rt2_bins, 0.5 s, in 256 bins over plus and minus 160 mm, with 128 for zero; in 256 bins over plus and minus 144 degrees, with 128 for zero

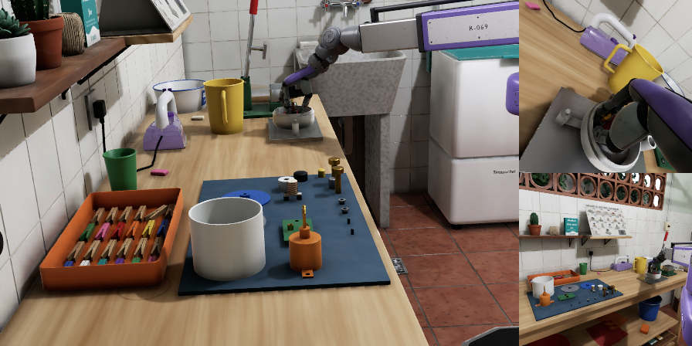R 354 -666 75, 7 -1 -100, 72 -69 6, 19, tips 15 31 121, 24 64 123, 7 65 123, -8 30 73, -18 31 65. Base. Camera 1371 894 513, -47 -82 -32, -86 51 -6

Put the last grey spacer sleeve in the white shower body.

0 130 129 143 128 128 128 155 128 118 129 127 135 128 128 135 128 127 129 131 128 129 133 128 128 128
